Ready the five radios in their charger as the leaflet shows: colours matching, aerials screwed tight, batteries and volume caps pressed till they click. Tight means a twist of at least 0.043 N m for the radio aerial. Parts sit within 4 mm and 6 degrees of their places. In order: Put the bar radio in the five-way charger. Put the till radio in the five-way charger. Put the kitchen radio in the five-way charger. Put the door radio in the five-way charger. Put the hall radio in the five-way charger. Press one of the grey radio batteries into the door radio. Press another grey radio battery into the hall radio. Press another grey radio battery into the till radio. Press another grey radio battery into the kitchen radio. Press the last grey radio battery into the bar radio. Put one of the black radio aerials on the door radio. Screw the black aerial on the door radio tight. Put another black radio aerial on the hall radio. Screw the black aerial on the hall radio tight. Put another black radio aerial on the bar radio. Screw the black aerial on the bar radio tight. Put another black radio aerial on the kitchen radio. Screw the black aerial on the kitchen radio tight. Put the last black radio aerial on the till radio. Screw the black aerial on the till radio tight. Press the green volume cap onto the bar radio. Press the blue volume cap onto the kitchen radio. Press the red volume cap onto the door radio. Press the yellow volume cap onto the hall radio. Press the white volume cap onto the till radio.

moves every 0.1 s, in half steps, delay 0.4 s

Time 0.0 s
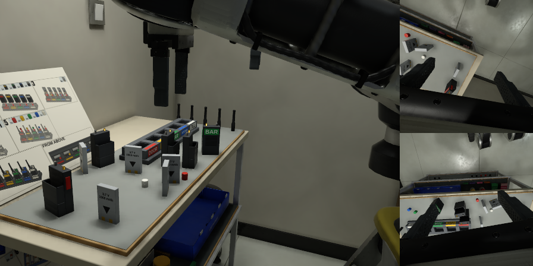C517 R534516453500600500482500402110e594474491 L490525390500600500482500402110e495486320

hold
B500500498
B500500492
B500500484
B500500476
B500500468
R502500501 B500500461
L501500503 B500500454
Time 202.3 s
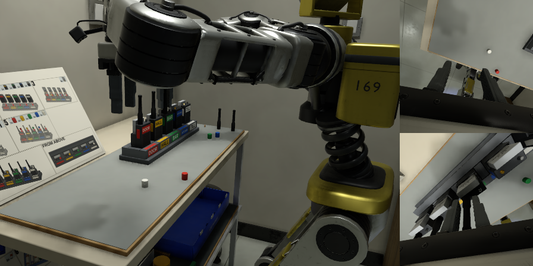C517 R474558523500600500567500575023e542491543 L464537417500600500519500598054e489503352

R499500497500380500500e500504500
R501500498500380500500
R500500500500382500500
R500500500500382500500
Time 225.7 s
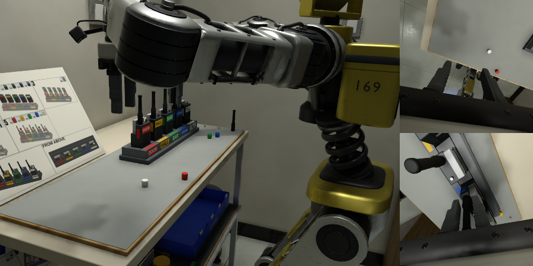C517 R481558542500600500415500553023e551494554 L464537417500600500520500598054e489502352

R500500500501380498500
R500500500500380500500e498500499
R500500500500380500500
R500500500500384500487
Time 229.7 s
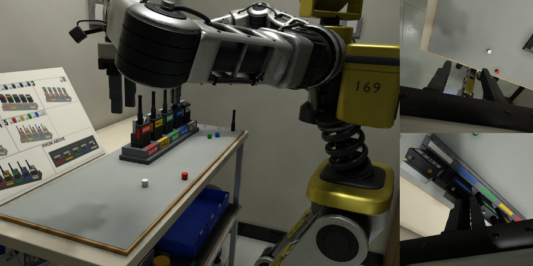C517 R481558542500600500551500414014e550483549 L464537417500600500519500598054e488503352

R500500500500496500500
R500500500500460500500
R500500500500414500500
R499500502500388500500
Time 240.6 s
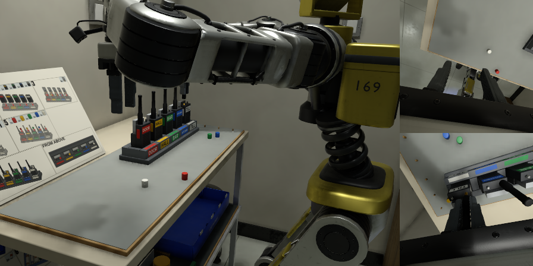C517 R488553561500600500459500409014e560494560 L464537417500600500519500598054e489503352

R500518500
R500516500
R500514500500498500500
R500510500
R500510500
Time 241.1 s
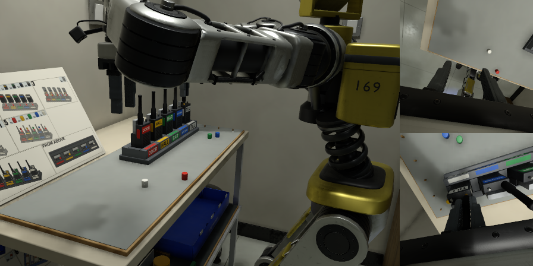C517 R488555561500600500459500409014e560495561 L464537417500600500519500598054e489503352

hold
hold
R500506500500548500500
R498506499500596500500
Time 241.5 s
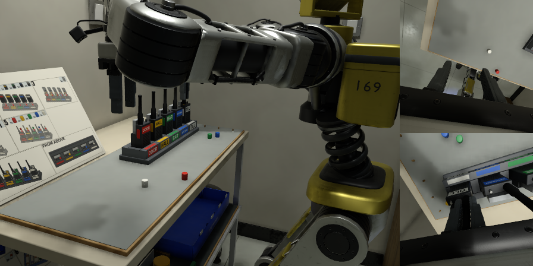C517 R488558561500600500460500408014e560497561 L464537417500600500519500598054e489503352

R498506499500614500500e495490496
R498506499500616500500
R498506499500616500500
R497506501500616500500
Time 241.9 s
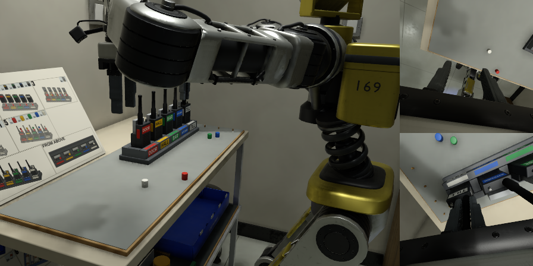C517 R488558561500600500440500420014e560497561 L464537417500600500519500598054e489503352

R497506501500616500500
R499506502499616502500
R500506500499616502500e503488499
R499506502500616500500
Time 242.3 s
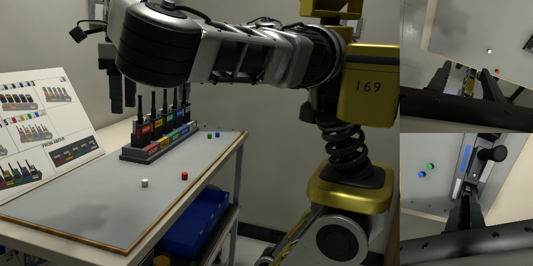C517 R488558561500600500400500503014e559495560 L464537417500600500519500598054e489503352

R497506501500616500500
R499506502500616500500
R499506502500616500500
R499506502500616500500
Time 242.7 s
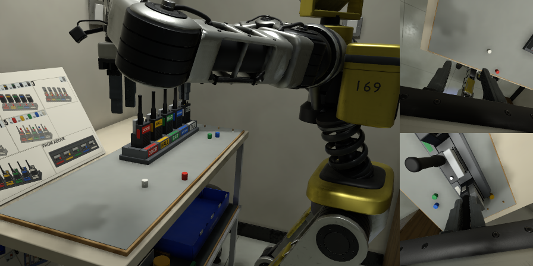C517 R488558561500600500436500577014e559492559 L464537417500600500519500598054e489503352

R499506502500616500500e498488495
R499506502500616500500
R500506500500616500500
R500506500500616500500
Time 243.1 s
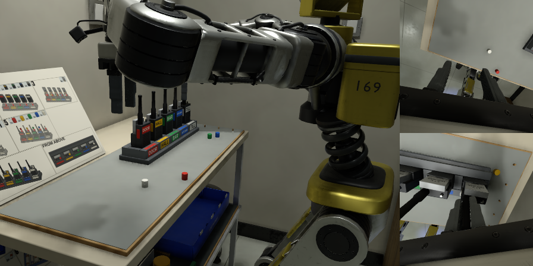C517 R488558561500600500506500600014e559492559 L464537417500600500519500598054e489503352

R500504500500616500500
R500504500500616500500
R500504500500618500500
R500504500500618500500
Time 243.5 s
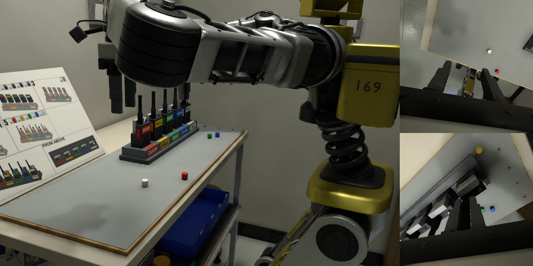C517 R488558561500600500579500562014e558489558 L464537417500600500520500598054e489502352

R500504500500616500500
R500504500500616500500
R500504500500616500500
R500504500500608500500
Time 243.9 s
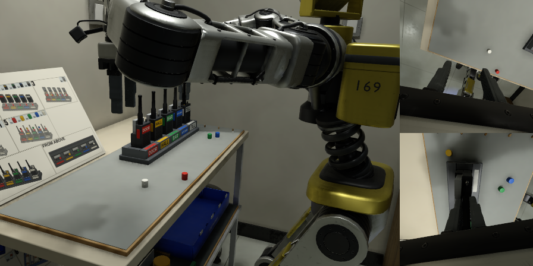C517 R488558561500600500595500470014e558487557 L464537417500600500520500598054e489503352

R498504499500568500500
R498504499500526500500
hold
hold
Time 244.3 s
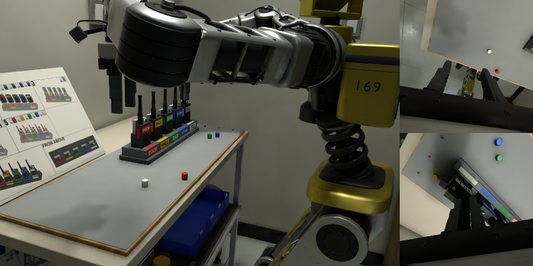C517 R488558561500600500550500414014e558485556 L464537417500600500519500598054e489502352

R500500500
hold
hold
hold
R498500499500500500510
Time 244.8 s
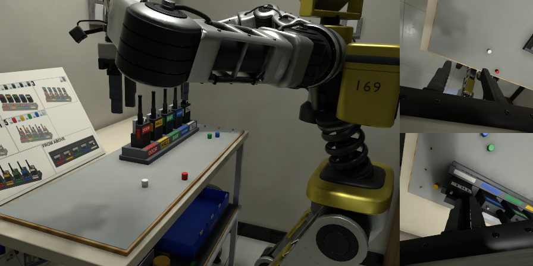C517 R488558561500600500532500405014e557484555 L464537417500600500519500598054e489503352

hold
R500500500500496500500
R500502500500460500500
R499504502500414500500
R499504502500388500500
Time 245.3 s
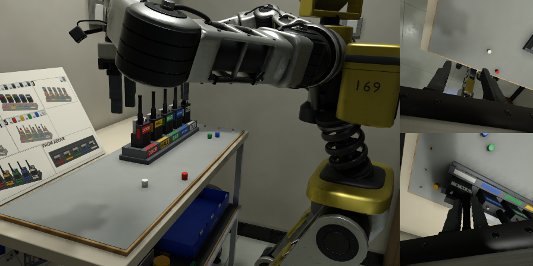C517 R488558561500600500532500405024e557484555 L464537417500600500519500598054e489503352

R500502500500382500500
R500500500502380501500
R500500500502380501500
R500498500500380500500
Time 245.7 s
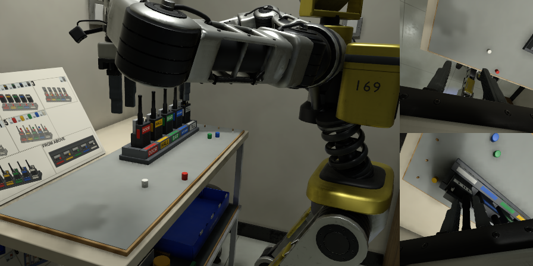C517 R488558561500600500559500420024e557485556 L464537417500600500519500598054e489502352

R500500500500380500500
R499500502500380500500e501506503
R498500499500380500500
R498500499500380500500
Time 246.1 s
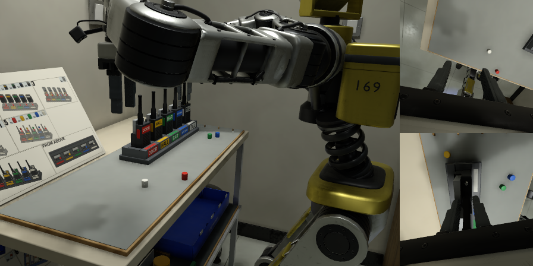C517 R488558561500600500600500495024e558489558 L464537417500600500520500598054e489502352

R500500500500380500500
R500500500500380500500
R501500498500380500500
R500500500500380500500
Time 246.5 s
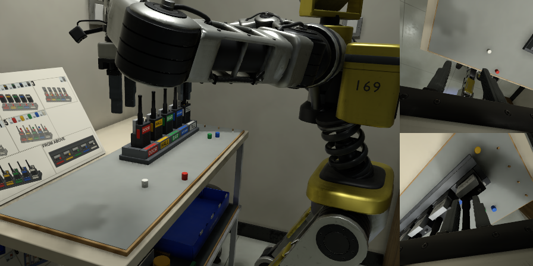C517 R488558561500600500567500575024e559491559 L464537417500600500520500598054e489502352

R500500500500380500500e500502500
R500500500500380500500
R499500497500380500500
R500500500500380500500
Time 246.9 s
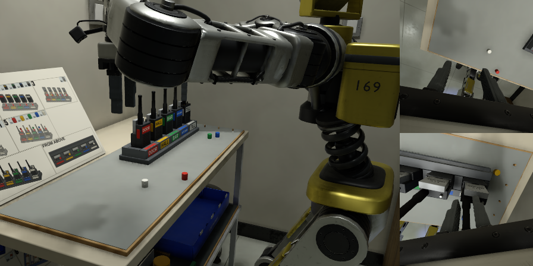C517 R488558561500600500484500599024e559493560 L464537417500600500519500598054e489502352

R502500501500380500500
R502500501500380500500
R500500500500380500500
R500500500500380500500e500500500
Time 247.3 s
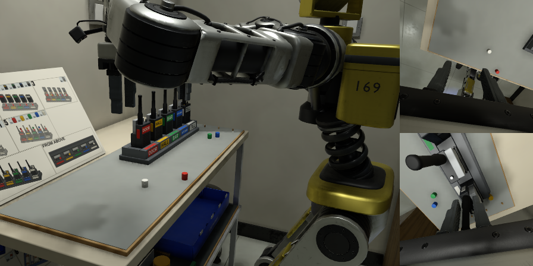C517 R488558561500600500413500549024e559495560 L464537417500600500519500598054e489503352

R500500500500380500500
R500500500500380500500
R502500501500382500486
R502500501502420501500
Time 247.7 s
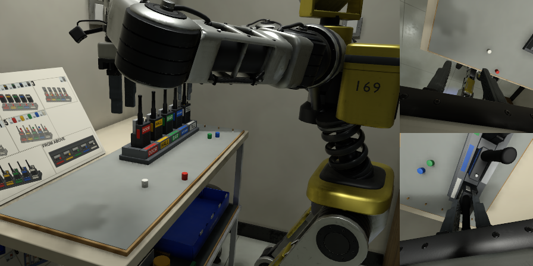C517 R488558561500600500407500463024e560497561 L464537417500600500519500598054e489503352

R500500500502468501500
R498500499500494500500
R498500499500502500500
R500500500500540500496
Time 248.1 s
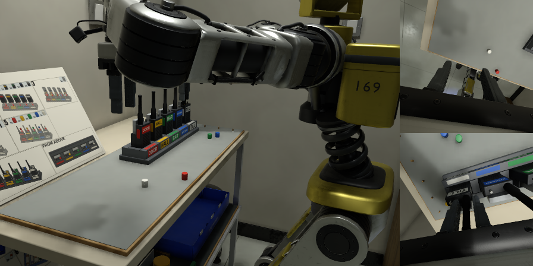C517 R488558561500600500469500405015e560498561 L464537417500600500520500598054e489503352

R500500500500588500504
R500500500500614500500
R499500497500618500500e495488496
R499500497500620500500
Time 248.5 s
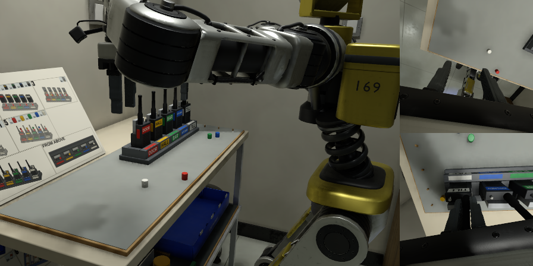C517 R488558561500600500483500401014e560498561 L464537417500600500520500598054e489503352

R498500499500620500500
R499500502499620502500
R500500500499620502500
R498500499499620502500e499488497
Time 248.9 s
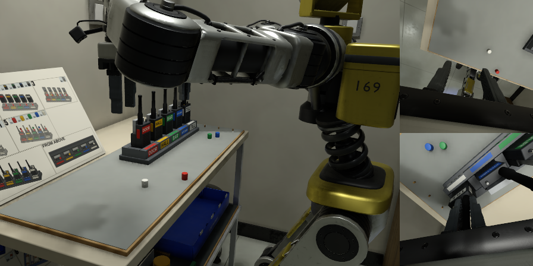C517 R488558561500600500414501448014e559496560 L464537417500600500519500598054e489502352

R497500501500620500500
R497500501500620500500
R497500501501620503500
R498502499501620503500
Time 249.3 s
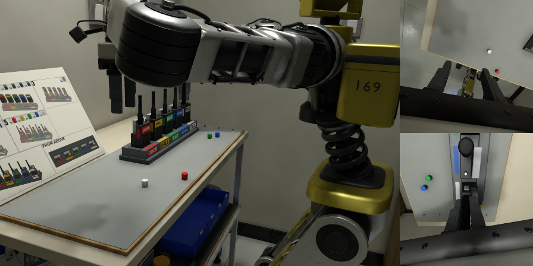C517 R488558561500600500403500524014e559496560 L464537417500600500520500598054e489503352

R499502502500620500500
R499502502500620500500e500488496
R499502502500620500500
R499502502502620501500
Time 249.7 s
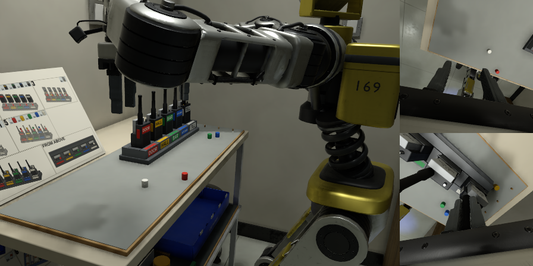C517 R488558561501600500457500590014e559494559 L464537417500600500519500598054e489503352

R499502502502620501500
R499502502499620502500
R501502503499620502500
R500502500500620500500e496482492
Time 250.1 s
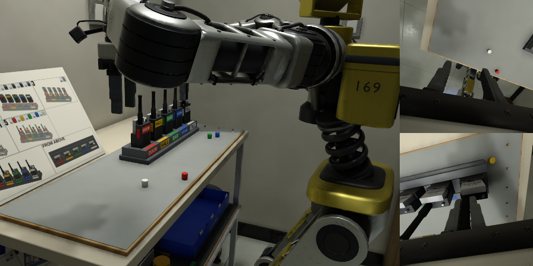C517 R488558561500600500543500590014e558492559 L464537417500600500519500598054e488503352

R500502500500620500500
R500502500500620500500
R500502500500620500500
R500502500500622500500
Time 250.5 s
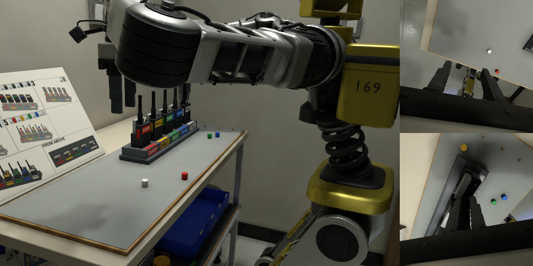C517 R488558561500600500599500512014e558489558 L464537417500600500519500598054e488503352

R500502500500618500500
R500502500499580502500
R500502500499532502500
hold
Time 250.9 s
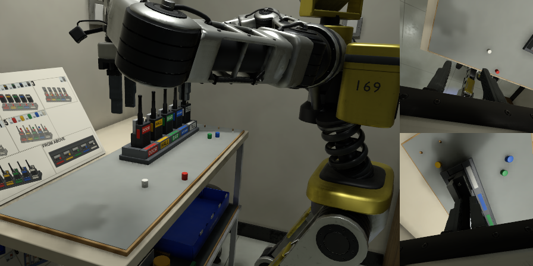C517 R488558561500600500572500430014e557486556 L464537417500600500520500598054e489503352

R499502502500500500500
hold
hold
R500502500500500500510
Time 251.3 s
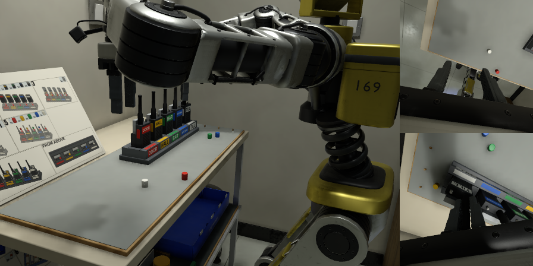C517 R488558561500600500532500405014e557485556 L464537417500600500519500598054e489503352

R500502500500500500509
hold
hold
R500498500500496500500
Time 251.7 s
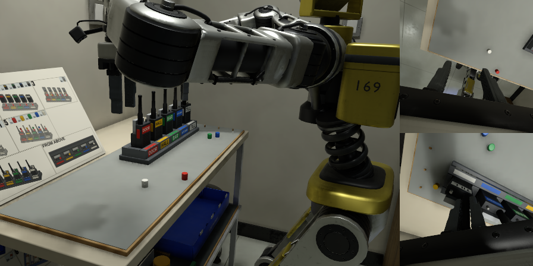C517 R488558561500600500532500405014e557485556 L464537417500600500519500598054e489503352

R500498500500460500500
R499500502500414500500
R499500502500388500500
R498500499500380500500
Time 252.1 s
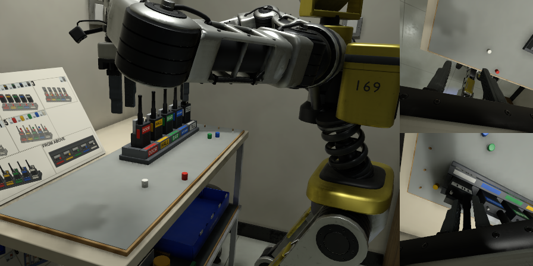C517 R488559561500600500532500405023e557485556 L464537417500600500519500598054e489503352

R500500500500380500500e502510505
R499500502500380500500
R500500500500380500500
R498500499500380500500
